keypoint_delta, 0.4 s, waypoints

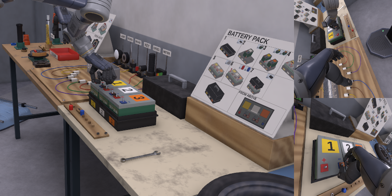R -159 425 1374, 0 100 0, 99 0 -13, 10, tips 18 30 106, 17 66 108, 7 44 74, -10 40 63, -22 39 57. L -394 283 1647, -19 97 18, -69 -26 67, 85, tips 15 3 124, 21 -97 125, 4 -97 125, -12 -98 122, -27 -94 107. Base. Camera 534, 2 32 95, 100 -6 0

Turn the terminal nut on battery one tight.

R503499501506500480488501517t499501501i500499499m500500500r500500503l501500502 L500500500497499504503501498t500500499i500500500m500500500r500500500l499497499 B500500500
